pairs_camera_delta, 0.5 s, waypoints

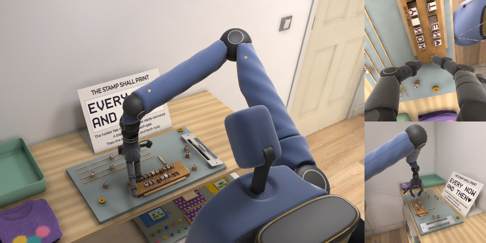R -204 216 1734, -4 81 58, 29 57 -77, 71, tips 0 -18 177, 15 25 178, -15 126 155. Base. Camera 1310, 6 -80 -60

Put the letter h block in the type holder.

position x=-111 y=+6 z=-6 rotation rx=+1.3 ry=-14.1 rz=-9.1 grip=-1 thumb thumb_x=+0 thumb_y=+1 thumb_z=-1 index index_x=+0 index_y=+0 index_z=+0 middle middle_x=+0 middle_y=+0 middle_z=+0 | base forward=+0 left=+0 turn_left=+0.0
